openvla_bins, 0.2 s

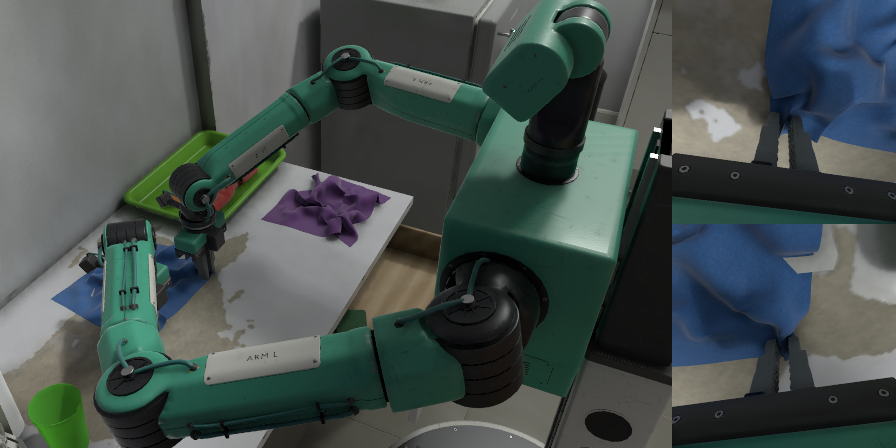R -264 95 1371, 0 78 62, 41 -57 71, 11. L -345 193 1246, -1 79 62, 41 -56 72, 11. Base. Camera 1692, 1 -78 -62

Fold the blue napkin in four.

128 129 127 128 128 129 20 129 127 129 128 128 128 20 128 128 128
